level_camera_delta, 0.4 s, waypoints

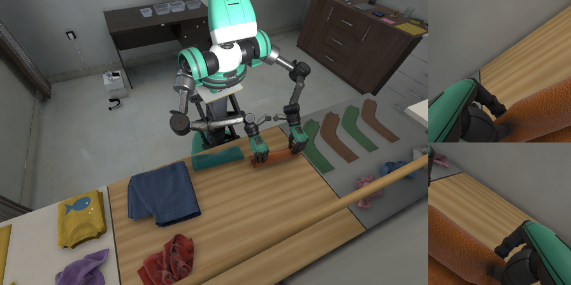R 256 868 557, 17 96 -21, 35 -26 -90, 8, tips 18 30 125, 21 53 126, 9 52 127, -13 48 122, -28 49 109. L 424 868 605, 1 96 -28, -34 27 90, 9, tips 18 -28 125, 22 -52 126, 9 -52 128, -12 -47 121, -28 -49 110. Base. Camera 1738, 1 80 61, 100 -1 0

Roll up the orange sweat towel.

R490502529473500489492t502540482i498476489m496486492r501496498l500500500 L490502529473500490492t502460482i496524489m496514492r501503498l500500500 B500500500
